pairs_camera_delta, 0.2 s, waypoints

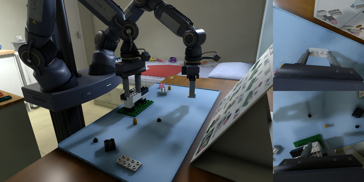R -15 3 681, 6 94 35, -73 28 -62, 45. L 241 1 766, 7 94 34, -28 35 -89, 62. Base. Camera 346, -7 -94 -34

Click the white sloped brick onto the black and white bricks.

R: position x=-19 y=+28 z=-43 rotation rx=+0.0 ry=+6.5 rz=+2.6 | L: position x=-31 y=-11 z=+7 rotation rx=+1.1 ry=+15.0 rz=+5.5 grip=-10 | base forward=+0 left=+1 turn_left=+0.0
